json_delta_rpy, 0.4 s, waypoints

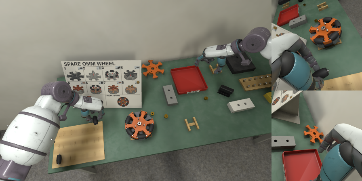R 779 -383 992, 1 0 -100, 77 64 1, 56, tips 22 6 153, 21 110 154, 9 54 92. L 753 253 926, -13 16 -98, 0 99 16, 7, tips 21 -38 153, 24 -76 155, 9 -55 79. Base. Camera 397 148 1687, 48 -16 -86, -36 -93 -3

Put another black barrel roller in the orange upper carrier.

{"right": {"position": {"x": 0.0, "y": -0.1, "z": 0.4}, "thumb": {"thumb_x": 0.2, "thumb_y": -0.3, "thumb_z": 0.0}, "index": {"index_x": 0.0, "index_y": 0.6, "index_z": 0.0}, "middle": {"middle_x": 0.0, "middle_y": 0.0, "middle_z": 0.1}}, "left": {"position": {"x": -32.2, "y": -149.8, "z": -0.2}, "rotation": {"roll": 5.9, "pitch": 2.5, "yaw": 7.3}, "grip": 0.00, "thumb": {"thumb_x": 1.2, "thumb_y": -10.8, "thumb_z": -2.6}, "index": {"index_x": 1.3, "index_y": 10.2, "index_z": -2.8}, "middle": {"middle_x": 0.0, "middle_y": 0.0, "middle_z": -0.1}}, "base": {"forward": 0.0, "left": -0.1, "turn_left": 0.0}}
